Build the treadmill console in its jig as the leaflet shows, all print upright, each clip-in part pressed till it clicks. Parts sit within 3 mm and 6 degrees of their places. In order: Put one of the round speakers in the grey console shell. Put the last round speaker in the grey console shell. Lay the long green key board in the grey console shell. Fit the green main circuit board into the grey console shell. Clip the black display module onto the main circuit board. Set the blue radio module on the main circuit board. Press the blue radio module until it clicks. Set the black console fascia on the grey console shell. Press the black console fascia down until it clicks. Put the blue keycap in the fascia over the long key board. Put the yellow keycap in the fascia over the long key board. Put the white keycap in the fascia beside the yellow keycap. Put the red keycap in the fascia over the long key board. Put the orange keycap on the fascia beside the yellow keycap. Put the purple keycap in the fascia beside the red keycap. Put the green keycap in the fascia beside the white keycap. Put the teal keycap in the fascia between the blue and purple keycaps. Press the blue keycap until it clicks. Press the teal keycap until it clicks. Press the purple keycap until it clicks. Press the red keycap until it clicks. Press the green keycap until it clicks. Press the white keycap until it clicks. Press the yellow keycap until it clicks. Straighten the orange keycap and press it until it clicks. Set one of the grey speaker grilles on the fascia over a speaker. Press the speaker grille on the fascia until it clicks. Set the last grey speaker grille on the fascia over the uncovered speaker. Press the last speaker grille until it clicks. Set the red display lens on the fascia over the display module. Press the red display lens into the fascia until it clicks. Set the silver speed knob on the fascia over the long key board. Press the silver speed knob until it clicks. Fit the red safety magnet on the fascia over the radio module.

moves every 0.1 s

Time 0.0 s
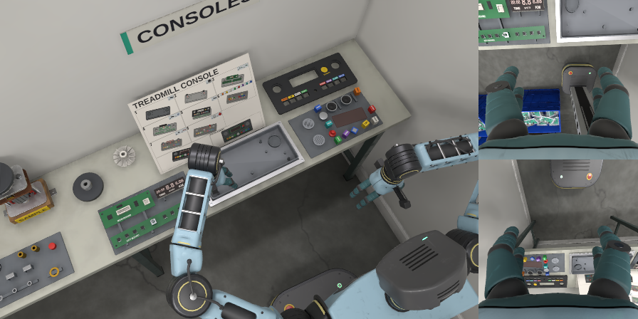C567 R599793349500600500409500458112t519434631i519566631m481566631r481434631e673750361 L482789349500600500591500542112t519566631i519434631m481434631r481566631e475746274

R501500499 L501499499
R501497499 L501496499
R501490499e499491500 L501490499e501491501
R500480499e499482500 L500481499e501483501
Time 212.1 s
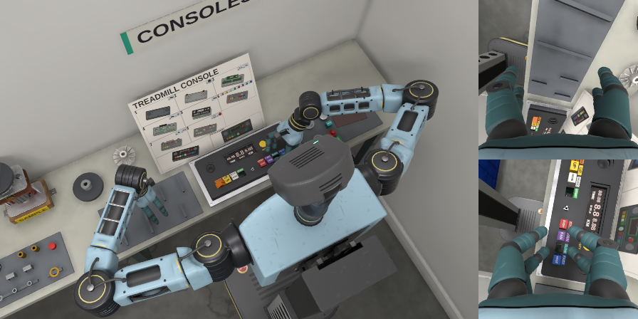C567 R535830397462587467434499575029t519477631i519522631m481523631r481477631e629767407 L430826351500600500431500573112t519566631i519434631m481434631r481566631e422760275

R565496521503455497500t500501500i500499500m500499500r500501500e518490489
R568499522504453497500e515491490
R569500522505452497500e513490491
R569500522505452497500
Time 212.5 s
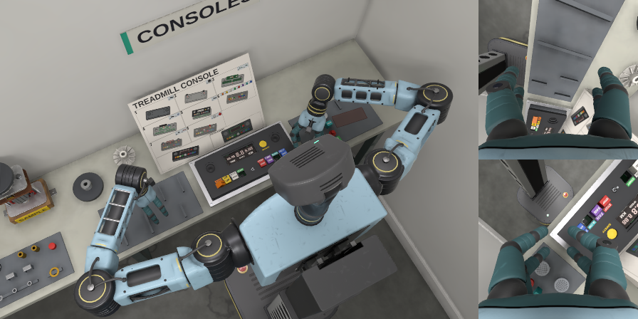C567 R558830404486589457404498529028t519478631i519521631m481522631r481478631e636763403 L430826351500600500431500573112t519566631i519434631m481434631r481566631e422760275

R569500521505453498500
R569501521505453498500
R564504519505456499500
R556511517504461499500
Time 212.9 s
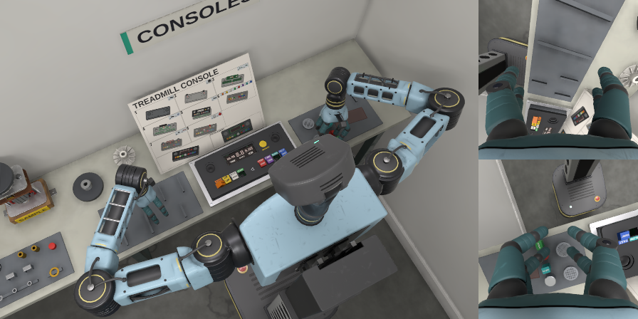C567 R582830411508592462403498475027t519478631i519521631m481522631r481478631e642761398 L430826351500600500431500573112t519566631i519434631m481434631r481566631e422760275

R543519512503471499500
R527528507502482499500
R513529503501491499500
R505525501
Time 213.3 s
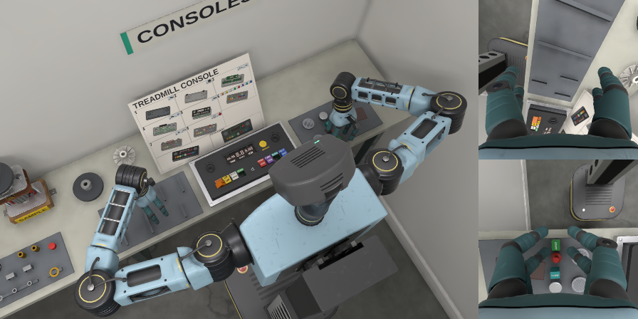C567 R591839414517592466411499455027t519478631i519521631m481522631r481478631e644762395 L430826351500600500431500573112t519566631i519434631m481434631r481566631e422760275

R502516500
R501508499
R501503499501500500500
hold
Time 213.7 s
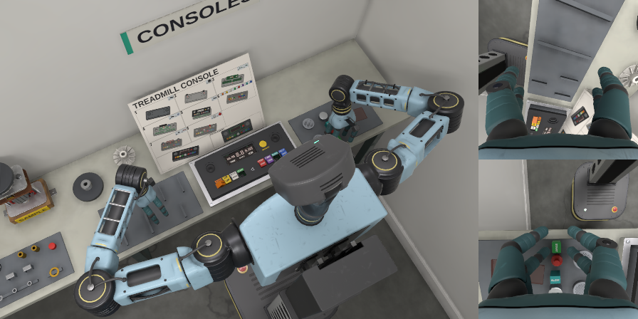C567 R591843414517593466411500455027t519478631i519521631m481522631r481478631e643763396 L430826351500600500431500573112t519566631i519434631m481434631r481566631e422760275

hold
hold
R500499499
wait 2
R502506499
R503512499
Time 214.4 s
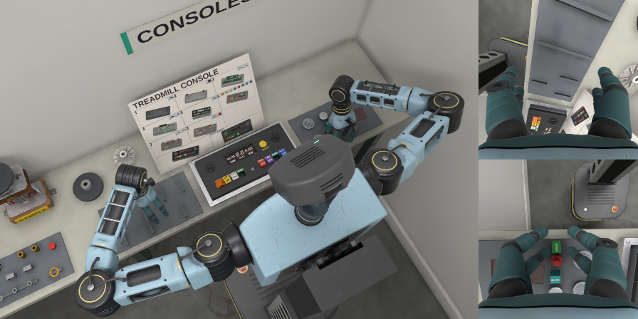C567 R591843414517593466411500455027t519478631i519521631m481522631r481478631e643763396 L430826351500600500431500573112t519566631i519434631m481434631r481566631e422760275

R503516499
R502515499
R501509500
Rt500505500i500495500m500495500r500504500
